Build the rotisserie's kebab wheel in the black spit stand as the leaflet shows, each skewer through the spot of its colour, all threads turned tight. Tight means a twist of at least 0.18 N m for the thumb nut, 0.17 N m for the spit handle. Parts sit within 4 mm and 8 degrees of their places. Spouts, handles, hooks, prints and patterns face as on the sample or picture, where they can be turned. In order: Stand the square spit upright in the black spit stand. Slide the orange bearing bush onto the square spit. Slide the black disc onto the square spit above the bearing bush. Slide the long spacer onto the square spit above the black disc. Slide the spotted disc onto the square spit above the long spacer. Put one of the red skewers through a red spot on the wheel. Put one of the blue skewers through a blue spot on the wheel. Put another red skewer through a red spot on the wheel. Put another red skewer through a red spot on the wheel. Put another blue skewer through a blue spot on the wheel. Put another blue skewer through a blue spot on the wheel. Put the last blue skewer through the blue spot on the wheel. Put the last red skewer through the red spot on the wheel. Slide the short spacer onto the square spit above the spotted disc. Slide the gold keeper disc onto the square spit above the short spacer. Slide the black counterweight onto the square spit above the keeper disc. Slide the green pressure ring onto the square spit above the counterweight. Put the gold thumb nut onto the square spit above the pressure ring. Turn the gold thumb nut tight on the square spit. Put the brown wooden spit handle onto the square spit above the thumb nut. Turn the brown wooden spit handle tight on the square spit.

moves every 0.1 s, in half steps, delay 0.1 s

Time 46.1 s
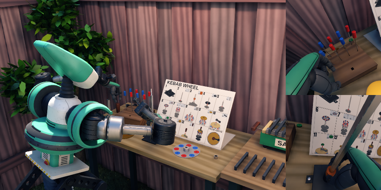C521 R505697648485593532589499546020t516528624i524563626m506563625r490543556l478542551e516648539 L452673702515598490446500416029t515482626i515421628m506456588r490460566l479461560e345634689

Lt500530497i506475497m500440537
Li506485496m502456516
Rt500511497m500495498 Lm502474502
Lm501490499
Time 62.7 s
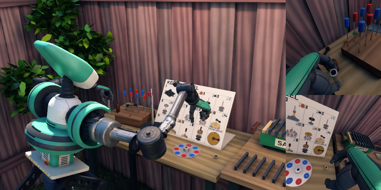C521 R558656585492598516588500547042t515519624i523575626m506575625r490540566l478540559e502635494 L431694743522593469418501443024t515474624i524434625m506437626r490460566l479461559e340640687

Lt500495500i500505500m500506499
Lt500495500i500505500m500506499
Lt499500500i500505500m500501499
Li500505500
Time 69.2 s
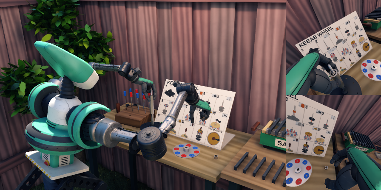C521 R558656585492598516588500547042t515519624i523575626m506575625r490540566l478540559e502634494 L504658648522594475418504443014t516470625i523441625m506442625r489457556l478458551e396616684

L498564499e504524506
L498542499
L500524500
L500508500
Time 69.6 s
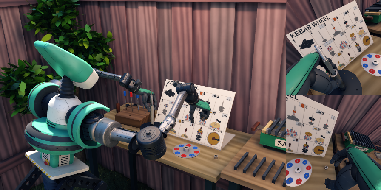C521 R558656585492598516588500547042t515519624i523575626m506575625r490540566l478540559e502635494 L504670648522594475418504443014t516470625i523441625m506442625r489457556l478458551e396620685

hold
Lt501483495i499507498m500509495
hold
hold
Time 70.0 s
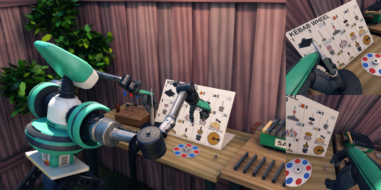C521 R558656585492598516588500547042t515519624i523575626m506575625r490540566l478540559e502635494 L504670648522594475418504443014t516470625i524440625m506442625r489457556l478458551e396620685

hold
hold
L500500500
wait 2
R495522513502500501500t500498500i500503500m500503500 Lt500488496i499505498m499508496
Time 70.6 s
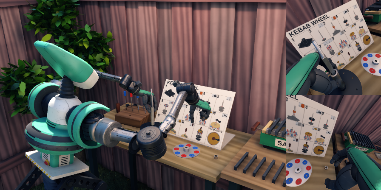C521 R558656585492598516588500547042t515519624i523575626m506575625r490540566l478540559e502635494 L504670648522594475418504443014t516470625i524440625m506442625r489457556l478458551e397620685

R490546526506500502500t500496500i500504500m500504500 Lt500496499i500502499m500503499
R485572539507500505500 Lt500501500i500499500m500499500
R484586547509500505500 L500498500t500501500i500499500m500498500
R482594553511500504500 Lt500502500i500498500m500498500
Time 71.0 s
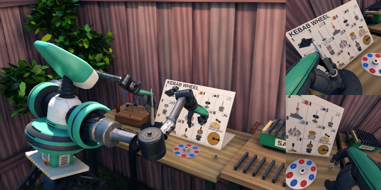C521 R555669593489597520588500547049t515515624i523578626m506579625r490540566l478540559e503637496 L504670648522594475418504443017t516472625i524439625m506440625r489457556l478458551e397620685

R482596553511500504500 L497496503t500502500i500498500m500498500
R479594554511500504500e514510520 L485488516t500505500i500494500m500493500r500501501l500501501
R479594554511500504500e516510525 L471480532t500506500i500491500m500490500l500500503
R480590552512500502500 L456480547502500501500t499504500r500502506l500501504
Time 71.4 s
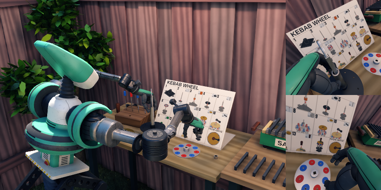C521 R552689604486595528588500547049t515515624i523578626m506579625r490540566l478540559e506639500 L501668651522594475418504443028t516476625i524433625m506433625r490458557l478459552e393619686

R482588547509502504500 L445488558503500503500r500501504l501502506
R488570532507502503500l501499500 L435496567505500504500r500501507e426504519
R494550517 L427504573504500506500r500501505l501500502e421504515
R496526505 L424508574504500506500l501500502e416510512
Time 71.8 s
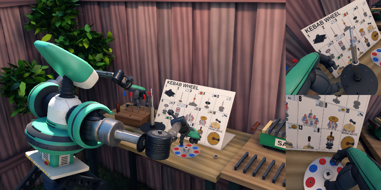C521 R549704612484593532589499546049t515515624i523578626m506579625r490540566l479539559e508643505 L488668665519595477418503443034t515478625i524429625m506429625r490459564l478460558e378620690

L424508576506500507500e415512508
R499500497500500500500 L424512576506500507500r500500501
L424512576506500507500l500501501
L424514576505500508500
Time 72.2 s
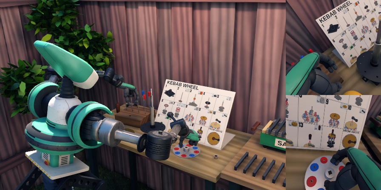C521 R549705612484593533589499546049t515514624i523578626m506579625r490540566l479539559e508644505 L472670681516597481418503443034t515478625i524429625m506429625r490460566l479461559e360624691

R500500500 L424512576505500508500
L424510574504500506500
L428510571504500506500e435514486
L443508557504500506500
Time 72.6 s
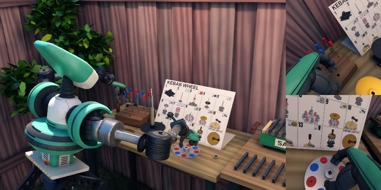C521 R549705612484593533589499546049t515514624i523578626m506579625r490540566l479539559e509644505 L457672696512598484418501443034t515478625i524429625m506429625r490460566l478461560e346629689

L461504539
L480502518
hold
L500500500
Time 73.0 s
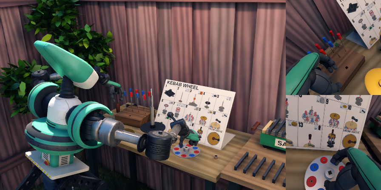C521 R549705612484593533589499546049t515514624i523578626m506579625r490540566l479539559e509644505 L451673701510598486418500443034t515478625i524429625m506429625r490460566l478461560e341630687

hold
R500502500t500503500i500497500m500497500
R500520500t500505500i500495500m500495500
R500538500t500505500i500494500m500495500 L500498500
R500532500t500505500i500494500m500495500
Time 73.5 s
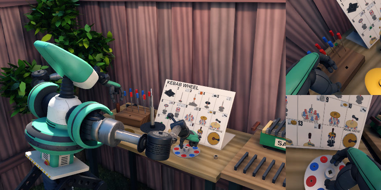C521 R549709612484593532589499546041t515518624i523574626m506574625r490540566l479539559e509645506 L451673701510598486418500443034t515478625i524429625m506429625r490460566l478461560e342630687

Rt500504500i500494500m500495500
R500500500t500504500i500494500m500495500
Rt499504500i500494500m500495500
Rt499504500i500494500m500495500
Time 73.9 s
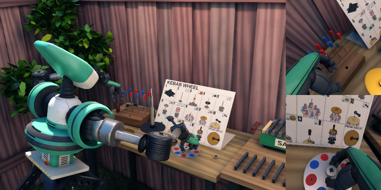C521 R549710612484593533589499546030t515523625i524568626m506568625r490540566l479539559e509645506 L452673702510598486418500443034t515478625i524429625m506429625r490460566l478461560e342630687

Rt500505500i500499499m500495500
Rt500505500i500500499m500495500
Rt501509498i499492498m500497499r500500499
Rt502518495i499487497m500492497r500500497l500500498
Rt503525491i498483495m500488494l501500497
Rr500500497
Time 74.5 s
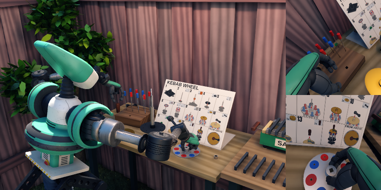C521 R549710612484593532589499546025t515527624i524566626m506566625r490540564l479539558e509645506 L452673702510598486418500443034t515478625i524429625m506429625r490460566l478461560e342630687

Rt502517495i498488497m499492497r500500497l501501497
Rm499493497
Rr500500497l500500498
Rr500500497l500500498
